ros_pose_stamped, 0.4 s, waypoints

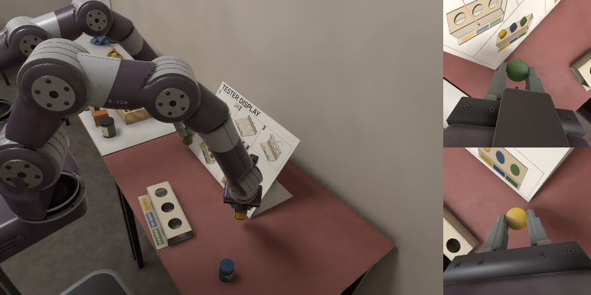R 471 -350 917, 37 26 -89, 60 -80 2, 35. L 573 17 932, 16 -36 -92, -93 -36 -2, 36. Base. Camera -4 -692 1586, 58 53 -63, 70 -71 5
right_pose: {position: {x: 0.4714, y: -0.3504, z: 0.9170}, orientation: {x: -0.923, y: -0.308, z: -0.224, w: 0.066}}
right_gripper: {position: 0.0351}
left_pose: {position: {x: 0.5728, y: 0.0171, z: 0.9325}, orientation: {x: 0.807, y: -0.556, z: 0.170, w: 0.107}}
left_gripper: {position: 0.0357}
base: {forward: 0.0000, left: 0.0000, turn_left: 0.000}

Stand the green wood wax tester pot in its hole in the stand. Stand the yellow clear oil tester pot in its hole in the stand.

right_pose: {position: {x: 0.4134, y: -0.2074, z: 0.9278}, orientation: {x: -0.901, y: -0.375, z: -0.201, w: 0.079}}
right_gripper: {position: 0.0000}
left_pose: {position: {x: 0.5728, y: 0.0183, z: 0.9319}, orientation: {x: 0.806, y: -0.555, z: 0.173, w: 0.110}}
left_gripper: {position: 0.0004}
